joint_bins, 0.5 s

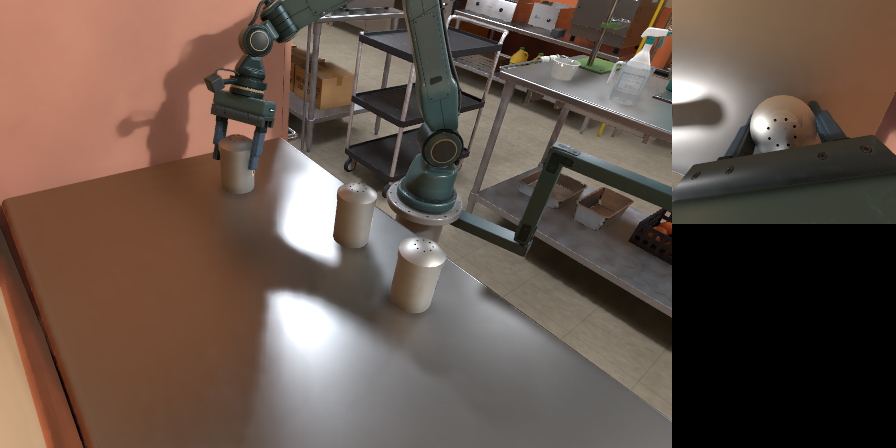R joints 52 16 111 -26 41 -47, 336 -276 66, 35 9 -93, 24 -97 0, 68. Camera 892 314 496, -69 -43 -58, -58 81 10

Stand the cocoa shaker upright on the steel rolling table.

81 106 128 137 137 172 134
